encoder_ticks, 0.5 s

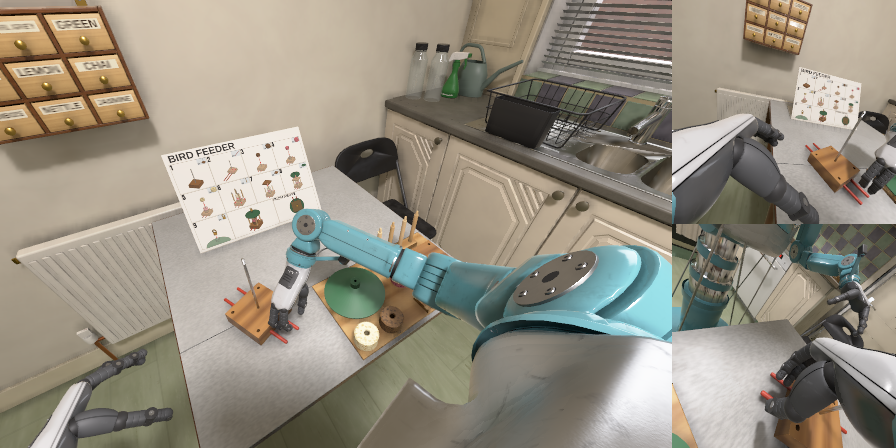R joints 33 34 -25 85 77 -92 -78, 436 -230 802, -3 1 -100, -16 99 1, 30, tips 15 25 125, 21 70 126, 4 70 126. L joints 11 18 -22 117 40 -52 46, 454 32 895, 0 -82 -57, -100 0 0, 96, tips 15 12 123, 21 -106 124, 4 -106 125. Torso joints 305. Base. Head -45 41. Camera 129 -60 1369, 54 -54 -65, -70 -71 0
2426,2433,1766,3016,2927,1005,1156,30,15,25,125,21,70,126,4,70,126,2172,2255,1798,3376,2499,1457,2575,96,15,12,123,21,-106,124,4,-106,125,305,0,0,2048,1538,2509

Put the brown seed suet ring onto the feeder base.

2329,2537,1923,3177,3040,964,1409,68,15,5,125,21,88,126,4,88,126,2172,2255,1798,3379,2498,1454,2577,96,15,12,123,21,-106,124,4,-106,125,303,0,0,2048,1539,2510
